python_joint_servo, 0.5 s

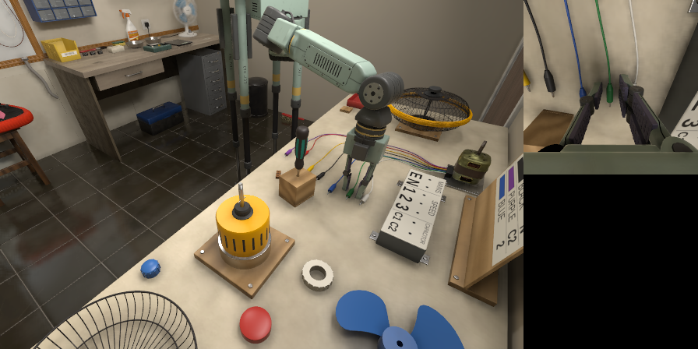R joints 36 110 -117 65 -64 75 -101, 876 -104 20, 5 -7 -100, 85 53 0, 27. Torso joints 604. Base. Camera 1274 -515 463, -74 29 -61, 37 93 -1
arm.servo_j([0.632, 1.926, -2.042, 1.130, -1.124, 1.313, -1.763])
arm.gripper.move(0.027)
torso.move(0.604)
base.move(0.000, 0.000, 0.000)

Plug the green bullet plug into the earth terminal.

arm.servo_j([0.630, 1.917, -2.047, 1.126, -1.128, 1.310, -1.764])
arm.gripper.move(0.000)
